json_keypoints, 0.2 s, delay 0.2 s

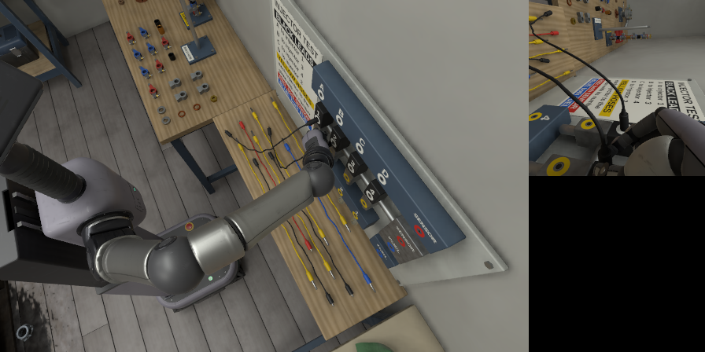R 622 -143 1128, 61 8 -79, 0 99 10, 3, tips 13 28 105, 13 50 106, 6 37 54, -8 36 48. Base. Camera 375 -426 1819, 10 38 -92, 89 -45 -8
{"arm": {"points": [548.5, -152.2, 1222.1, 622.1, -153.9, 1126.6, 622.2, -131.4, 1129.0], "thumb": [13.2, 28.3, 104.5], "index": [13.5, 49.9, 105.6], "middle": [5.8, 37.0, 53.7], "ring": [-8.4, 35.5, 47.8]}, "base": [0.0, 0.0, 0.000]}

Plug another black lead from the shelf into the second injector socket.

{"arm": {"points": [550.7, -182.8, 1213.9, 624.7, -154.5, 1123.2, 624.7, -136.1, 1131.2], "thumb": [13.2, 43.3, 99.5], "index": [15.6, 34.5, 99.3], "middle": [5.8, 38.0, 53.2], "ring": [-8.4, 36.0, 47.3]}, "base": [0.1, 0.0, 0.000]}
